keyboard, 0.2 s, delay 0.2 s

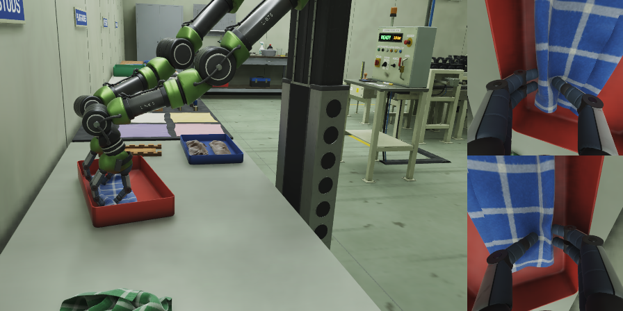R -418 465 1237, -22 97 -10, -88 -24 -41, 21, tips 0 -20 146, 12 18 147, -12 18 147. L -338 465 1068, -22 97 -10, 88 24 41, 21, tips 0 20 146, 12 -18 146, -12 -18 147. Base. Camera 1316, 1 29 96, 100 -4 0

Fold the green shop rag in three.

R> a1 r7 s1 j1 x1 L> a2 r7 s1 j1
